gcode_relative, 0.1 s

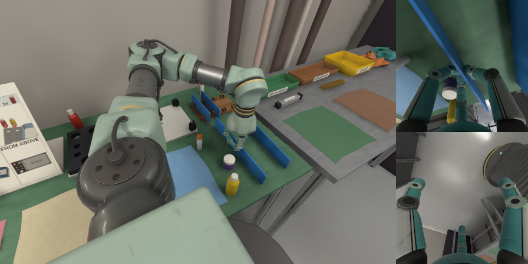R 265 -536 250, 0 0 -100, 0 100 0, 142, tips 0 -82 147, 71 41 147, -71 41 147. L 379 380 40, 0 0 -100, 100 -1 0, 0, tips 0 10 146, 6 -5 144, -4 -5 145. Base. Head 62 45. Camera 63 73 526, 33 62 -71, 88 -47 0

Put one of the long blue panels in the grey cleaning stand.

T2 G91 G1 X0.0 Y0.0 Z0.0 A0.0 B0.0 C0.0 S33.3
T2 M100 (thumb) 0.0 0.4 1.1
T2 M100 (middle) 1.3 0.1 -1.2
